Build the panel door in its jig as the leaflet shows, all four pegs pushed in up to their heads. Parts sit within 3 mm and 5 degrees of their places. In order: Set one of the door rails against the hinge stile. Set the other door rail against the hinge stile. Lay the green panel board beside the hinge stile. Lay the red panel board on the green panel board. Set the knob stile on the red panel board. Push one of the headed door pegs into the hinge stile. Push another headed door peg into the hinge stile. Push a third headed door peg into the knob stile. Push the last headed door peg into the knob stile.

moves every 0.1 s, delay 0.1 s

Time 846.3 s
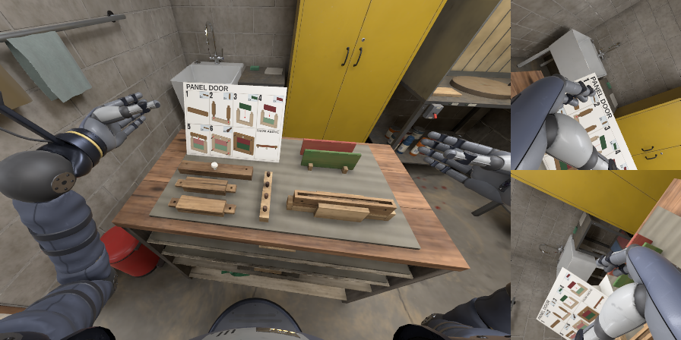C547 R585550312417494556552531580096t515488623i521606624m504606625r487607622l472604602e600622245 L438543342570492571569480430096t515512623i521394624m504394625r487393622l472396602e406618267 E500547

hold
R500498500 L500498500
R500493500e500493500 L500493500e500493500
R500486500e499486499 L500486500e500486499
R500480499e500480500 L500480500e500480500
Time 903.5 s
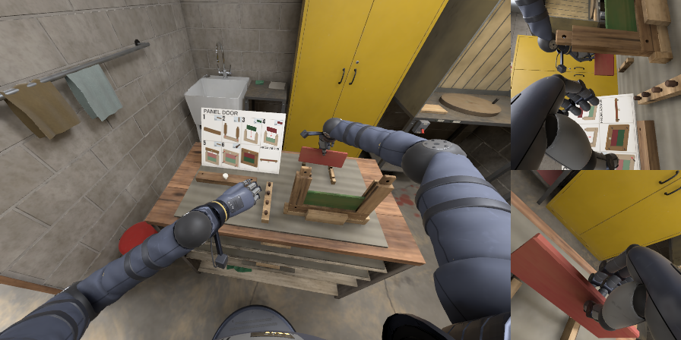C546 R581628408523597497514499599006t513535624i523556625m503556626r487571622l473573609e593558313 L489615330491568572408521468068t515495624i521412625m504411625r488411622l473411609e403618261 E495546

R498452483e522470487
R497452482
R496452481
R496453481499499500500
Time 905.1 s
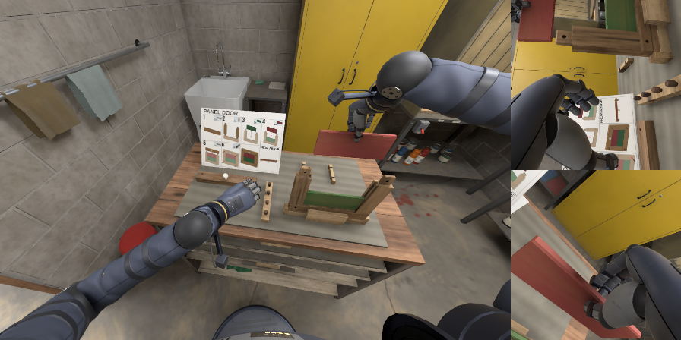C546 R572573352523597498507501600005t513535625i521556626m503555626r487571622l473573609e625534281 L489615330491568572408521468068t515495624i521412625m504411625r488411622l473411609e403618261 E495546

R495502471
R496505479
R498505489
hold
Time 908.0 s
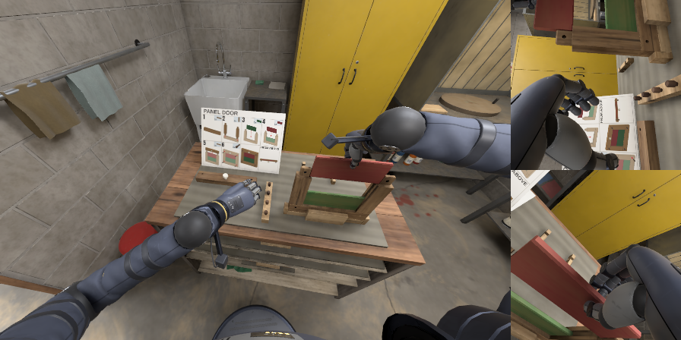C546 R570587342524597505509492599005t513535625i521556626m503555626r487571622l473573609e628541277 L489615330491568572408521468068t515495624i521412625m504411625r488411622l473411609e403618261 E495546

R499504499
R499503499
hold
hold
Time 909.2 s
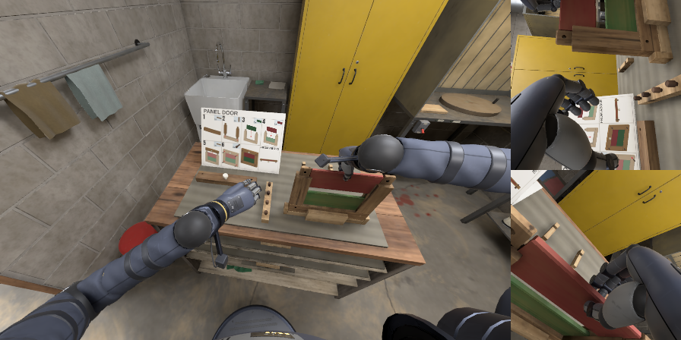C546 R570601342524597505509492599005t513535625i521556626m503555626r487571622l473573609e628544278 L489615330491568572408521468068t515495624i521412625m504411625r488411622l473411609e403618261 E495546

R500510500501501500500
R500508500
R499507499500500500500
R500504500
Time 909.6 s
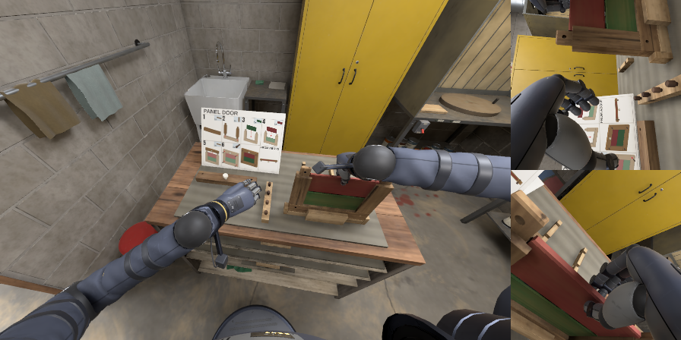C546 R570607342524597506510492599005t513535625i521556626m503555626r487571622l473573609e628546279 L489615330491568572408521468068t515495624i521412625m504411625r488411622l473411609e403618261 E495546

hold
R500501499
hold
R500501500t500502500i500499500m501499500
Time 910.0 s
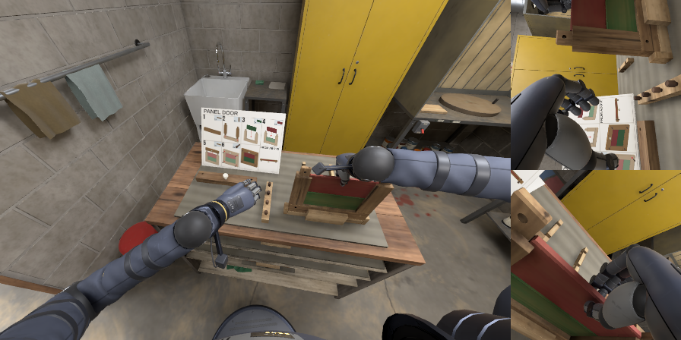C546 R570607342524597506510492599007t513534625i521556626m504556627r487571622l473573609e628546279 L489615330491568573408521468068t515495624i521412625m504411625r488411622l473411609e403618261 E495546

Rt500501500m500499500
Rt500499500i500501500m500501500r500501500l500501500
Rt500499500i500502500m500502500r500503500l500503500
Rt500497499i500503499m500503499r500504500l500504500
Rt500496500i500504500m500504500r500505500l500505500
Rt501489500i500512500m500513500r500511500l500511500
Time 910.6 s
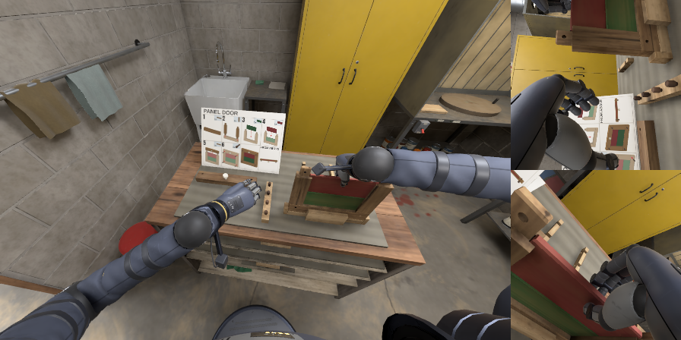C546 R570607342524597506510492599011t512532624i521558626m503558626r487574622l473576609e628546279 L489615330491568572408521468068t515495624i521412625m504411625r488411622l473411609e403618261 E495546

Rt502492500i500511500m500512499r500508500l500507500
Rr500503500
Rr500496500l500498500
Rm501500500r500494500l500496500 Lt500501500i500499500
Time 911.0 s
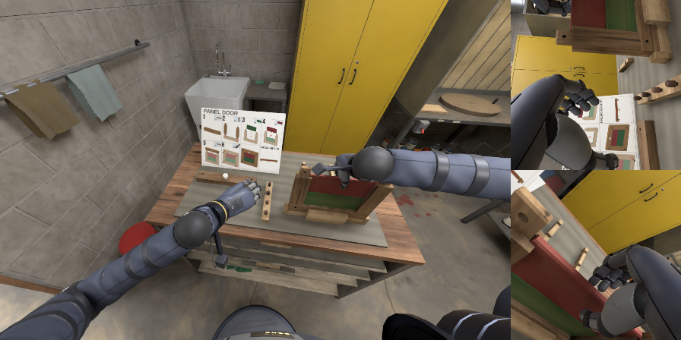C546 R570607342524597506510492599032t514523624i521570626m503571625r487581622l473584610e628546279 L489615330491568572408521468068t515495624i521412625m504411625r488411622l473411609e403618261 E495546

Rt501500500r500493500l500494500 Lt500505501i501494501m501496501r500510498l500502500
Rr500494500l500493500 Lt500511500i502491501m501490501r500529488l503523501
Rr500494500l499494500 Lt500514499i502486499m502486500r502544465l506546484
Rl499495500 Lt500512498i502491499m502487499r503536454l506545459
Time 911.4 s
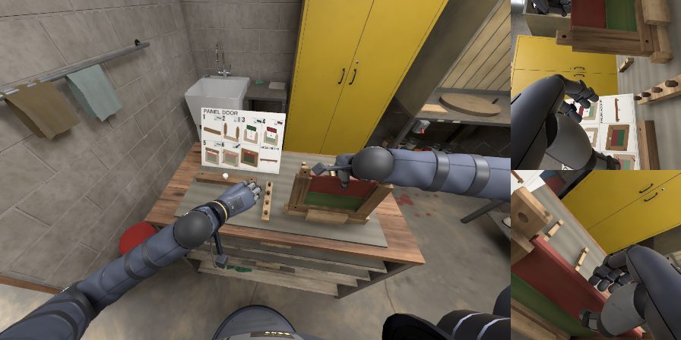C546 R570607342524597506510492599032t515523624i521570626m504570625r487574622l473577610e628546279 L489615330491568572408521468084t515503625i522403626m505404626r488434614l475427612e403618261 E495546

Li501493498r502516461l503523454
Ll500502471
Lm500499500l499497489
Rt500498500i500502500m500502500r500501500l500501500 Lt500499500i500502500m500502500r500500497l500499495
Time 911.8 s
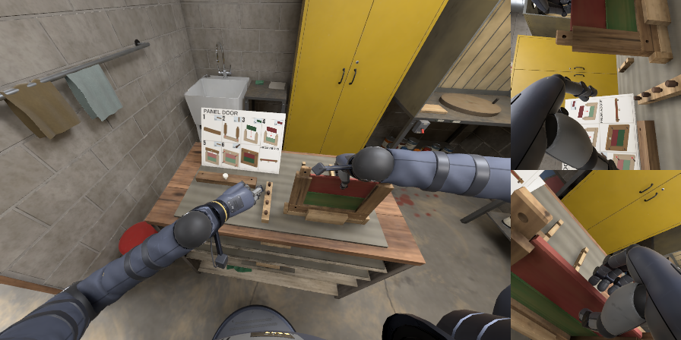C546 R570607342524597506510492599032t515523624i521570626m504570625r487571622l472573610e628546279 L489615330491568573408521468096t515512623i523396625m507394625r490460568l479461563e403618261 E495546

R500490500t500490500i500510500m500510500r500510500l501509500 L484496502496498497500t500490501i500510500m500511500
R500476500t500482500i500518500m500518500r500514500l501515500 L463490505491495494500t500487501i500510500m500512500r500500499
R496467500r500514500l501512500e500486498 L449486506488493491500t500485501i500508499m500512500
R491464500500500501500r500509499 L446485506487493491500t500487500i500509499m500512500
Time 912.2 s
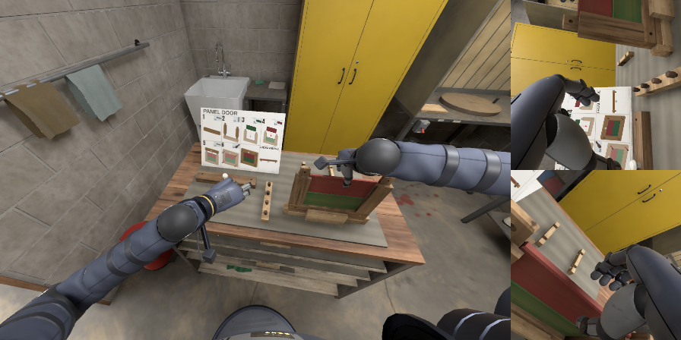C546 R570601342523597506510492599058t515511625i521584626m504584625r487582622l473586610e628545278 L478613331491575566411523462080t515501624i523407626m506405625r490460566l478461560e397614259 E495546

R480465502501500503500l500503499 L446486506487493491500t500487500i500511500m500512500
R468470506502500505500 L448486506487493491500t500487500i500512500m500512500
R459479510503500506500r500501500 L449486507486493491500t500488500i500512500m500512500
R453488513502500506500e472484534 L448487507486493491500t500490500i500512500m500512500
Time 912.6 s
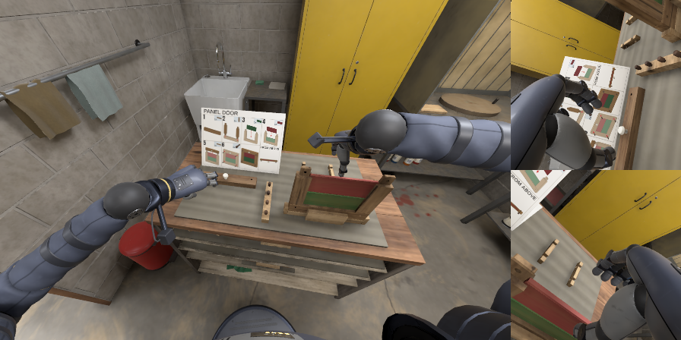C546 R557586345517598509511489599068t515505624i521588626m504588625r487589621l473589609e622537286 L453606334498588547420526446046t515483624i523422625m506422625r490460566l479461560e376595251 E495546

R451495515502500505500e467486536 L447487507487493491500t500501500i500501500m500501500
R451498516503500505500e465490534 L446487507487493491500t501489498i500506499m500506498r500500499l500500498
R452502517502500506500e463495532 L447486506487492491500t500497500i500503500m500503500r500500501l501500500
R453504518502500506500e462499530 L448486506487492491500t500497500r500500501
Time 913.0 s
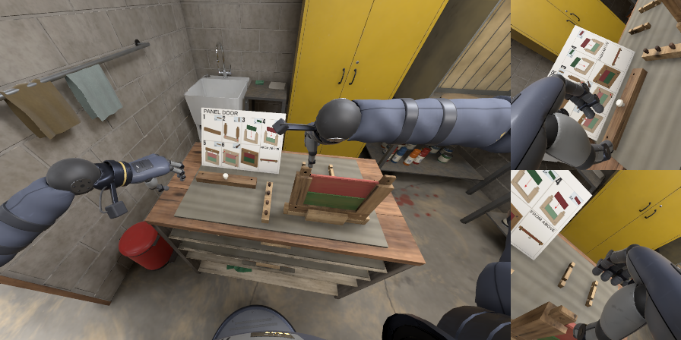C546 R538585351510599511511488599068t515505624i521588626m504588625r487589621l473589609e611533298 L433601335505595531429525434032t515476624i523429625m506428624r490460566l478461559e369584244 E495546

R454508519503500505500e464501527 L449486506487493491500t501492498i500504499m500504499r500500499l501500500
R455512520503500505500 L448487506487493491500t500501500i501500500m500501500r500500499
R457517522502500506500 L447487506487493491500t500502501
R460521523502500506500 L448488506487493491500r500500501
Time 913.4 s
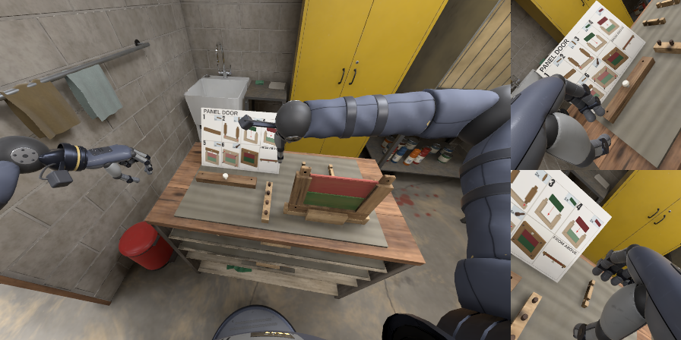C546 R515590361501599514513486598068t515505624i521589626m504588625r487589621l473589609e590535313 L407595338518598511442520421028t515474624i524431625m506431625r490460565l479461559e365575241 E495546

R463525523503500505500 L464491505491496494500l500500501
R465526523503499505500e469516514 L487497502
R476519516502499504500 L500500500499499500500
R491507506
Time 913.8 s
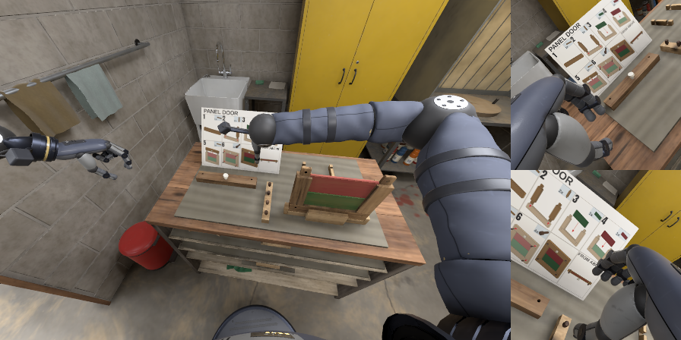C546 R500600369495598517513484598068t515505624i521589626m504588625r487589621l473589609e578541318 L398593338524597504446517417030t515476625i524430625m506431625r490460566l479461560e366575243 E495546

R500500500
R502499499501500501500
hold
hold
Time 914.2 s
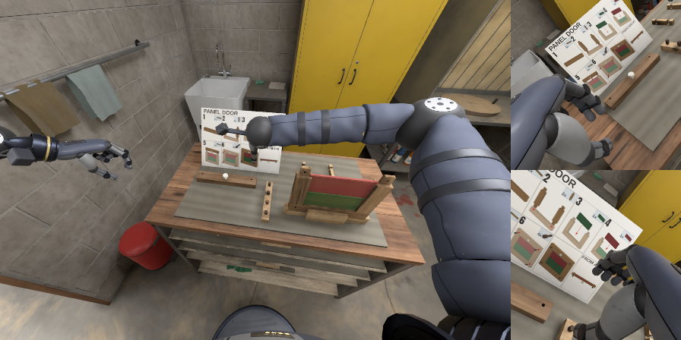C546 R500600370494598518514483598068t515505624i521589626m504588625r487589621l473589609e577542319 L398592338523597504447517417030t515476625i524430625m506431625r490460566l479461560e365575243 E495546

hold
B500500502
B500500514
B500500532
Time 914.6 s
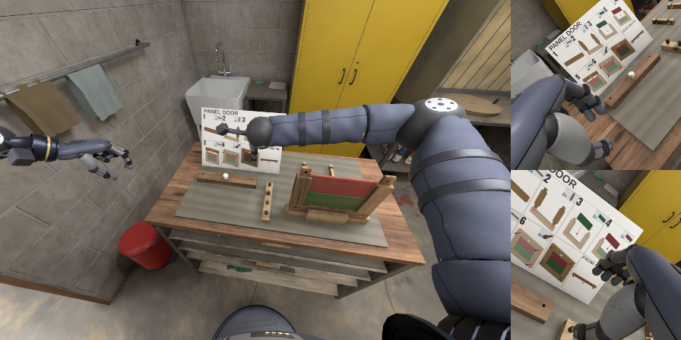C546 R500600370494598518514483598068t515505624i521589626m504588625r487589621l473589609e578542318 L398592338523597504447517417030t515476625i524430625m506431625r490460566l479461560e365575243 E495546

R497500499 L498500498 B500500547
B500500553
B500500549
B499500535
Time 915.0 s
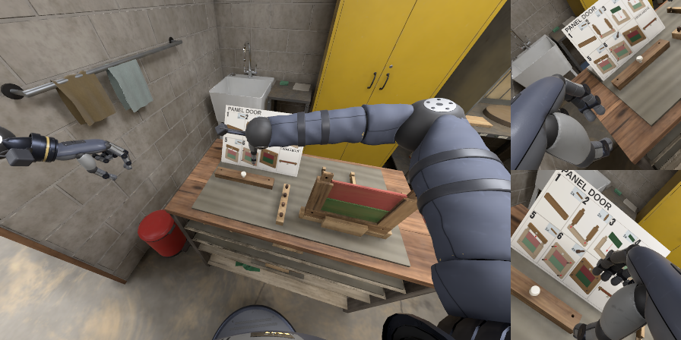C546 R499600370494598518513483598068t515505624i521589626m504588625r487589621l473589609e580542317 L398593338523597504447517417030t515476625i524430625m506431625r490460566l479461560e366574245 E495546

B499500516
R506500500 L505499501
R505500501
hold
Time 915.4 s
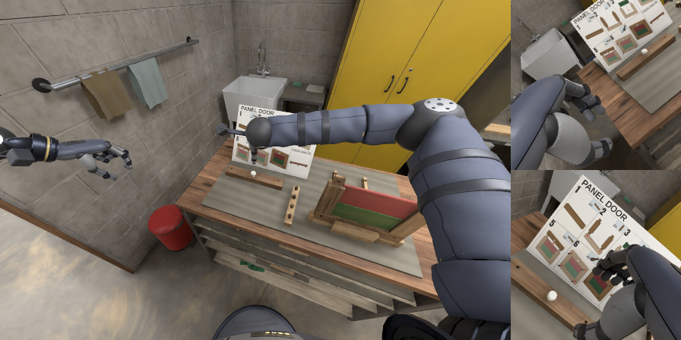C546 R500600370494598518514483598068t515505624i521589626m504588625r487589621l473589609e577542319 L398592338523597504446517417030t515476625i524430625m506431625r490460566l479461560e365574243 E495546

hold
hold
hold
L501499500
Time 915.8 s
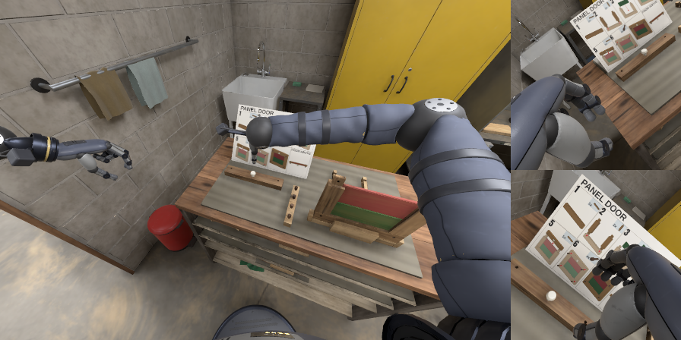C546 R500600370494598518514483598068t515505624i521589626m504588625r487589621l473589609e578542319 L398593338524597504447517417030t515476625i524430625m506431625r490460566l479461560e366574243 E495546

hold
hold
hold
R497500501
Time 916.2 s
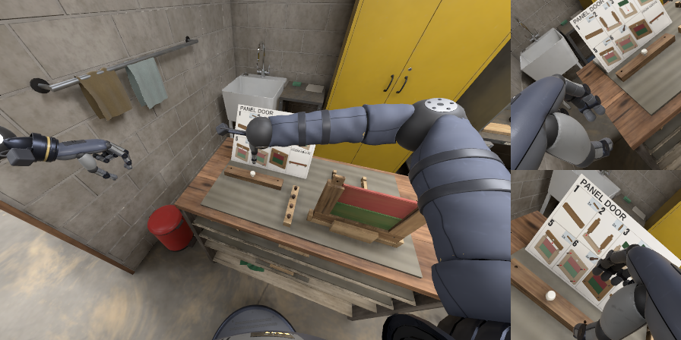C546 R500600370494598518514483598068t515505624i521589626m504588625r487589621l473589609e577542318 L398592338523597504447517417030t515476625i524430625m506431625r490460566l479461560e365574243 E495546

R493500505501499501500e496507502
R487500511503498503500e492517504
R481501517505498504500e488524505
R477504522505498504500e485531505
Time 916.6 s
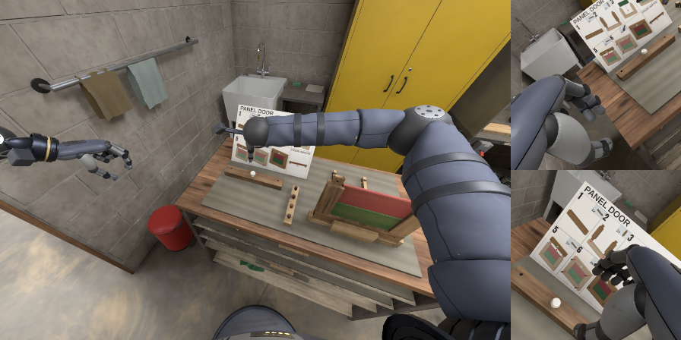C546 R495600374491597520512481597068t515505624i521589626m504588625r487589621l473589609e576546320 L398593338523597504447517417030t515476625i524430625m506431625r490460566l479461560e365575243 E495546

R475507525505499505500e480538504
R478512528505501506500e480545501
R485519529505503505500e479550497
R494528527503505503500e478553493
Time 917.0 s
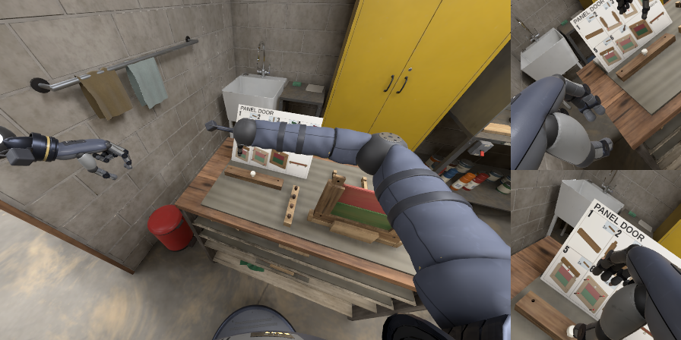C546 R485605387483595527515475596068t515505624i521589626m504588625r487589621l473589609e565567320 L398592338523597504447517417030t515476625i524430625m506431625r490460566l479461560e365574243 E495546

R501537524501507502500e478553488
R508546520499508500500e479551484
R514552513497509498500e481545482
R518554506496508497500e484540481
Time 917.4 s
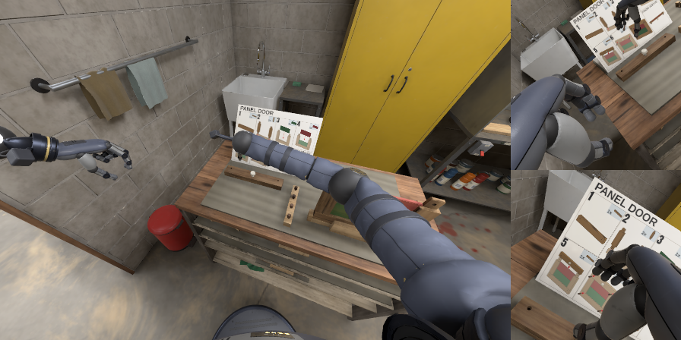C546 R487624395487595527525477594068t515505624i521589626m504588625r487589621l473589609e556588314 L398592338523597504447517417030t515476625i524430625m506431625r490460566l479461560e365574243 E495546

R518551500496507496500e486534481
R516544496496506496500e489526484
R512532495496504497500e493518488
R507517497e496510493
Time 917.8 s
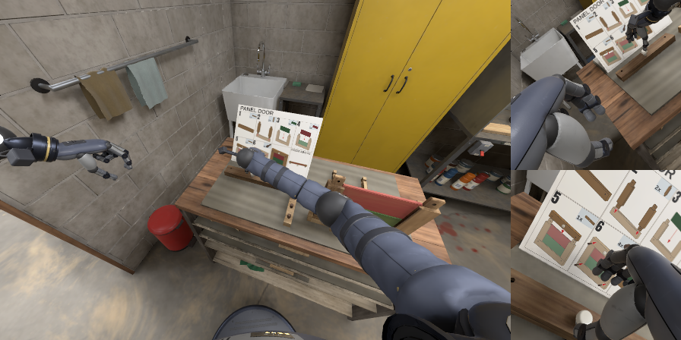C546 R494643394494598521532482593068t515505624i521589626m504588625r487589621l473589609e551599308 L398592338523597504447517417030t515476625i524430625m506431625r490460566l479461560e365574243 E495546

R502506499e499503498
hold
hold
hold
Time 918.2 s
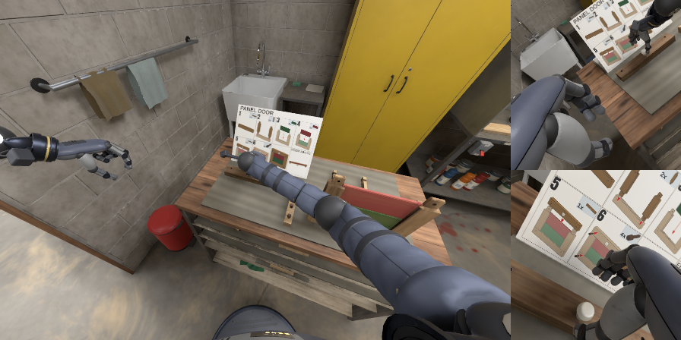C546 R495645394494598521532482593068t515505624i521589626m504588625r487589621l473589609e551600307 L398592338523597504447517417030t515476625i524430625m506431625r490460566l479461560e365574243 E495546

hold
R501510500
R501521500
R500525499
R499522499
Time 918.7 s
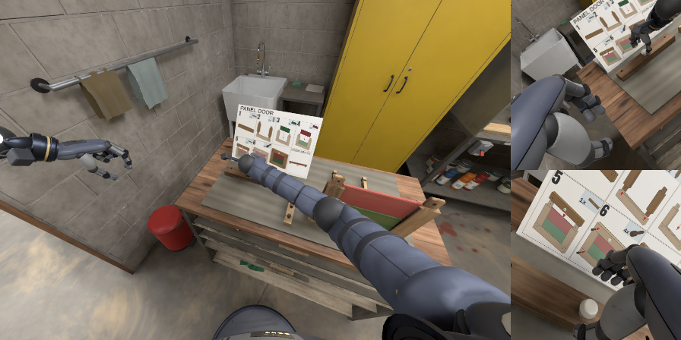C546 R495649394494598520532482593068t515505624i521589626m504588625r487589621l473589609e550601306 L398592338523597504447517417030t515476625i524430625m506431625r490460566l479461560e365574243 E495546

R500519500
R501515500
R500509499
hold
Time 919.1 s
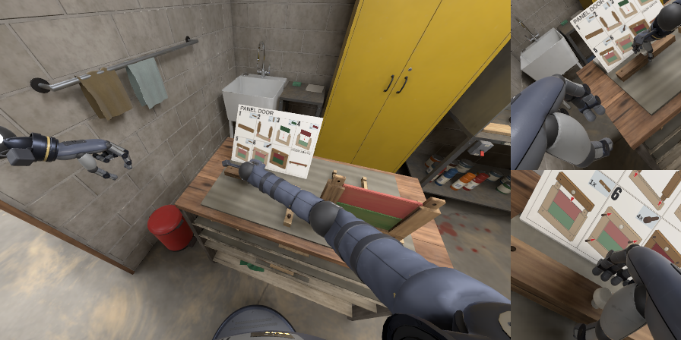C546 R495658394494598520532482593068t515505624i521589626m504588625r487589621l473589609e547603305 L398592338523597504447517417030t515476625i524430625m506431625r490460566l479461560e365574243 E495546

hold
hold
R501500500t500505500i500496500m500495500r500495500l499497500
Rl499497500
Rt500505500i500496500m500495500r500495500l499498500
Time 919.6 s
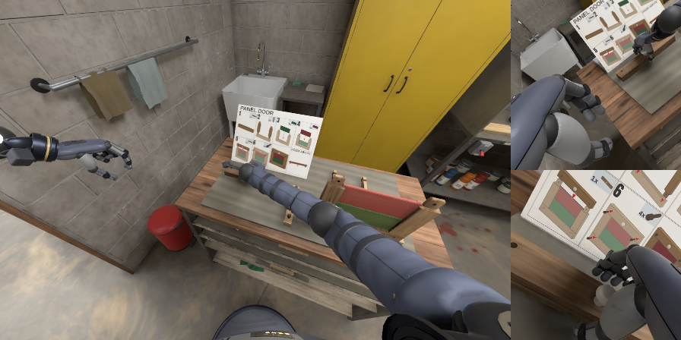C546 R495659394494598521532482593064t515507624i521586626m504586625r487586621l473586610e547603304 L398592338523597504447517417030t515476625i524430625m506431625r490460566l479461560e365574243 E495546

Rt500504500i500496500m500495500r500495500l499502499
Rt500504500i500496500m500495500r500495500l499503498
Rt500504500i500495500m500495500r500495500l499506498
Rt500504500i500495500m500495500r500495500l499508498
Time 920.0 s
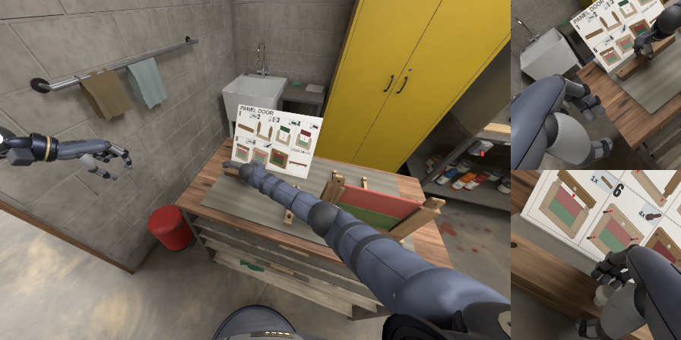C546 R495659394494598521532482593053t515513624i521581626m504580625r487580621l473582611e547603304 L398592338523597504447517417030t515476625i524430625m506431625r490460566l479461560e365574243 E495546

Rt500504500i500495500m500495500r500495500
R500500500t500499500i500495500m499500500r501500500
Rt500507499m500498499r500499500
Rt501524495i500489498m500494498r500498500
Rt503538489i500481496m500489497r500495499l500499500
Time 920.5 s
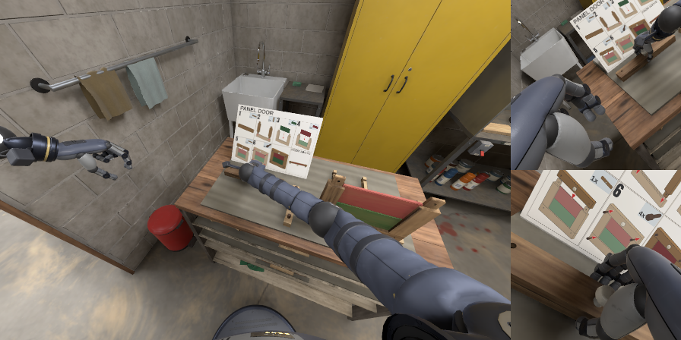C546 R495659394494598521532482593046t515515624i521577626m504577625r487577622l472590609e547603304 L398592338523597504447517417030t515476625i524430625m506431625r490460566l479461560e365574243 E495546

R500494499t504542486i499478494m500488497r500494499
R499484498t504542486i499477494m500486497l500498501
R498472497500499499500i499476494l500497501
R495463494500497496500r501494499
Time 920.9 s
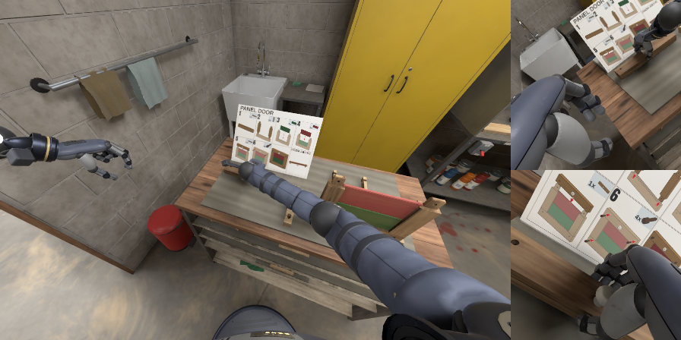C546 R495653393494598520532482593044t516517624i520576625m503576625r487576621l472588610e549603305 L398592338523597504447516417030t515476625i524430625m506431625r490460566l479461560e365574243 E495546

R491459491501494492500l500499500e505489508
R487457489502490489500e503486510
R485457487501488487500t501542485e501484511
R484457487501488486500
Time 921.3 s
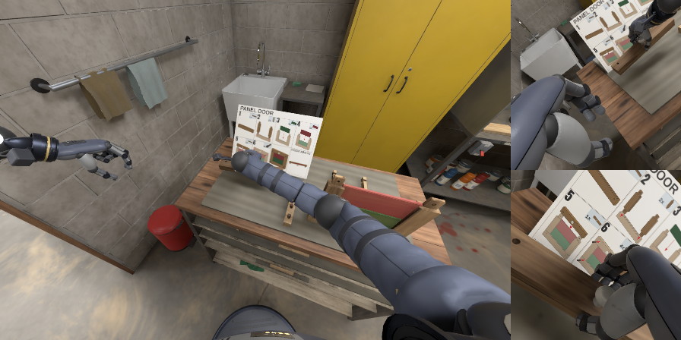C546 R490635389506597522516477596044t517517624i520576625m503575625r488575621l472587610e551598309 L398593338523597504447517417030t515476625i524430625m506431625r490460566l479461560e365575243 E495546

R484457487501487486500
R485458486501487486500
R486460487501487486500
R486462488501488486500
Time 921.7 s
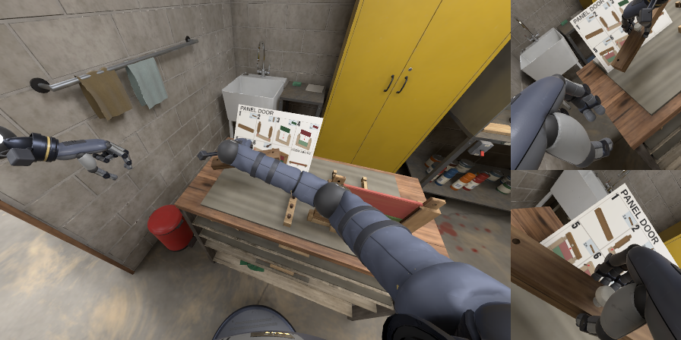C546 R484617383522594527492474596044t517517624i520576625m503575625r488575621l472587610e549590313 L398592338523597504447517417030t515476625i524430625m506431625r490460566l479461560e365574243 E495546

R488464489502488486500e494477510
R489467490502487486500e497478509
R490468491501487486500e496479508
R490469490501488486500t500542485m501487496l500499500e495479507
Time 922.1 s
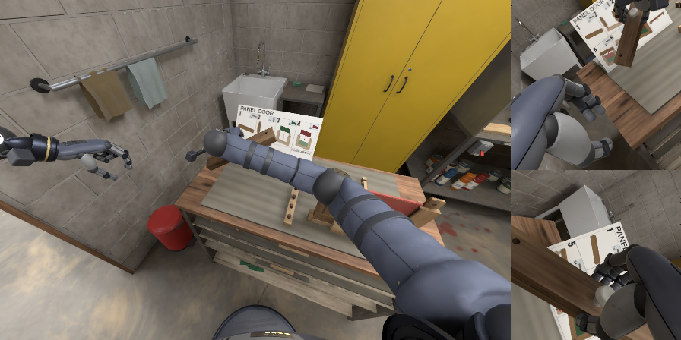C546 R480604380534587534471475592044t517517624i520576625m503575625r488575621l472587610e547583316 L398593338523597504446517417030t515476625i524430625m506431625r490460566l479461560e365574243 E495546

R491470491501488486500
R491472491501488486500
R492473492501487486500
R493473492502487486500
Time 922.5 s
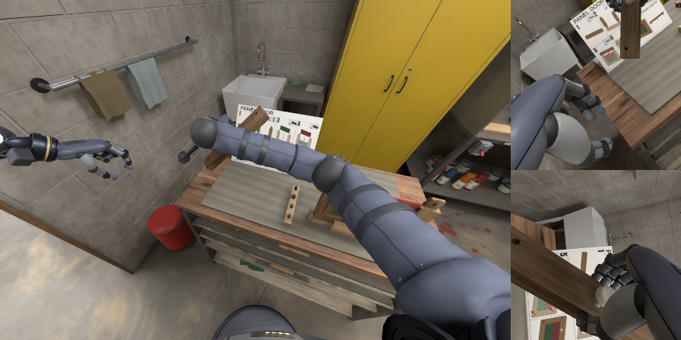C546 R476591376545578543450482584044t516517624i520576625m504575625r488575621l472586610e545574318 L398592338523597504447517417030t515476625i524430625m506431625r490460566l479461560e365574243 E495546

R494474493502488486500
R494475492501488487500t499542485l500499500
R494476493501487487500
R494477493501487486500
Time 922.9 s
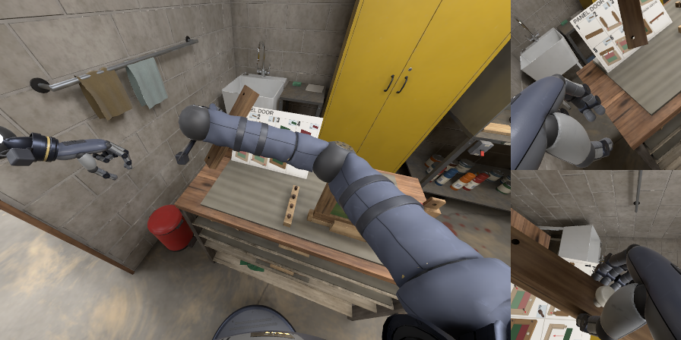C546 R474580373550567554432492573044t516517624i520576625m504575625r488575621l472585610e544566320 L398592338523597504447517417030t515476625i524430625m506431625r490460566l479461560e365574243 E495546

R494477493502488486500
R494477493502488486500e499477502
R495477493501488486500
R496476493501488486500
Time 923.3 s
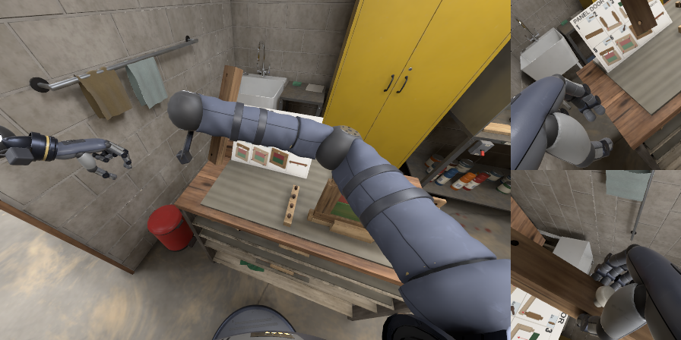C546 R471569371552554566419507558044t515517624i520576625m504576625r488576621l472585610e543557321 L398592338523597504447517417030t515476625i524430625m506431625r490460566l479461560e365574243 E495546

R496476493501487486500
R496477493501487486500
R496477493502487487500
R495477493502488487500
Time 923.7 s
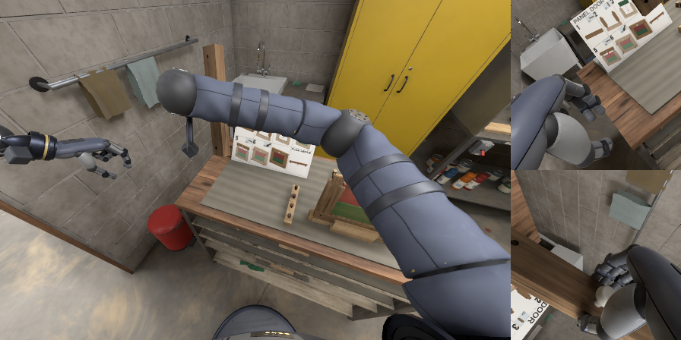C546 R469557368547540578412526540044t515517624i520576625m504576625r488576621l472585610e544547321 L398591338523597504447517417030t515476625i524430625m506431625r490460566l479461560e365574243 E495546

R497482495501491489500
hold
R500498499500499499500
hold
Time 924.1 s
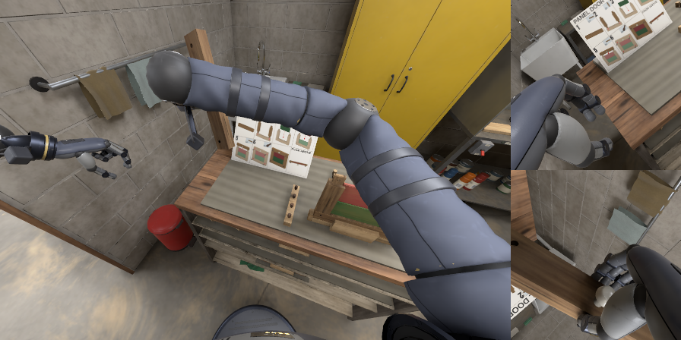C546 R468552367544535582412535533044t515517624i520576625m504576625r488576621l472585610e544543321 L398591338523597504447517417030t515476625i524430625m506431625r490460566l479461560e365574243 E495546

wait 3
R501499499
R501499499
hold
hold
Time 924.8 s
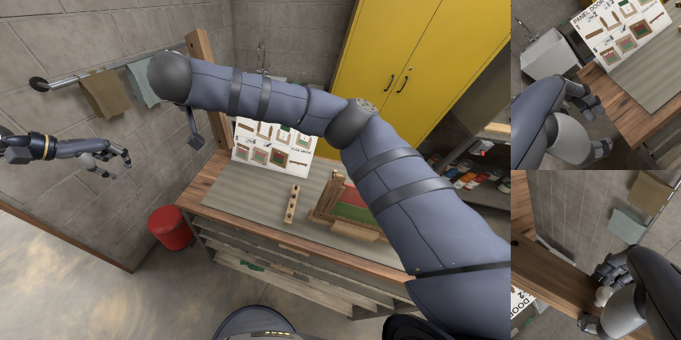C546 R468552367544535582412534533044t515517624i520576625m504576625r488576621l472585610e544543320 L398591338523597504447517417030t515476625i524430625m506431625r490460566l479461560e365574243 E495546

B500500498
B498500491
Rt499542485i500477494m501487496 B496500480
B495500469
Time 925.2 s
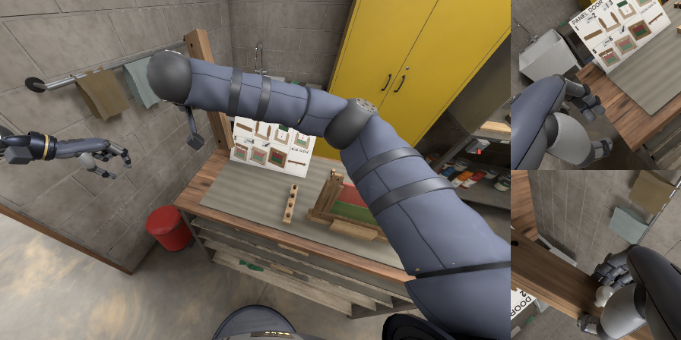C546 R468552367544535582412535533044t515517624i520576625m504576625r488576621l472585610e543543321 L398592338524597504447517417030t515476625i524430625m506431625r490460566l479461560e366574242 E495546

R504498499 L503499500 B494500460
B492500452
L502499500 B490500444
R501499499 L501499499 B489501437
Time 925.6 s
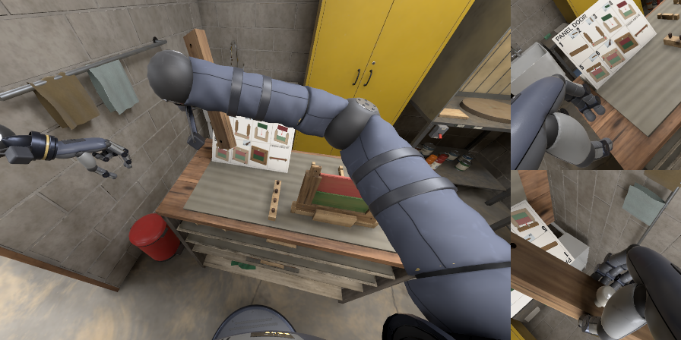C546 R468552367544535582412535533044t513517624i521576625m504576625r488577621l472585610e544543320 L398592338524597504447517417030t515476625i524430625m506431625r490460566l479461560e365574243 E495546

L501499499 B488501431
B488501427
R502499499 B487501424
Rt502542485r500494499 B487501421
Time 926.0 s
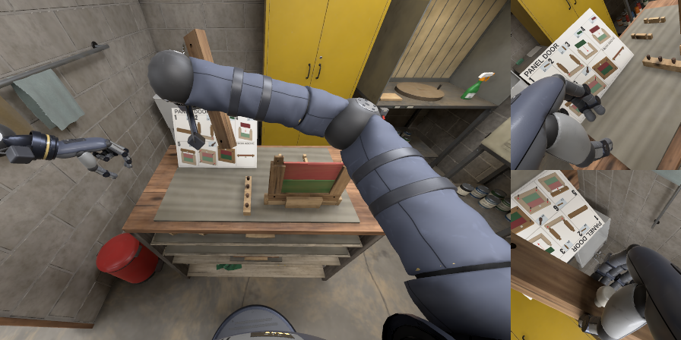C546 R468552367544535582412534533044t513517624i521576625m504576625r488577621l472585610e544543320 L398591339523597504446517417030t515476625i524430625m506431625r490460566l479461560e366575244 E495546

L501499499 B487501420
B487501421
B487501424
B487501427
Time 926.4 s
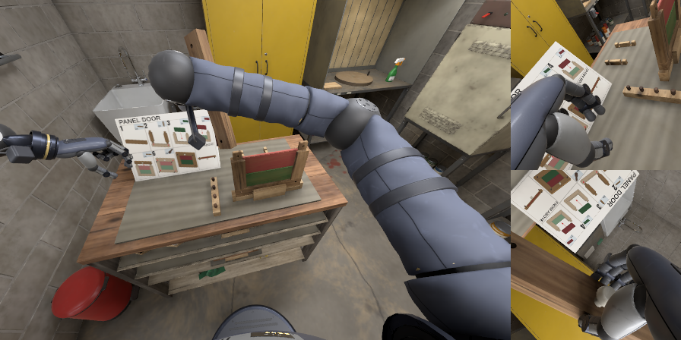C546 R468552367544535582412534533044t513517624i521576625m504576625r488577621l472585610e544543320 L398591339523597504446516417030t515476625i524430625m506431625r490460566l479461560e365575244 E495546

B488501432
B489501437
R499499499 L499500499 B491501444
Rt503542485 B492501452
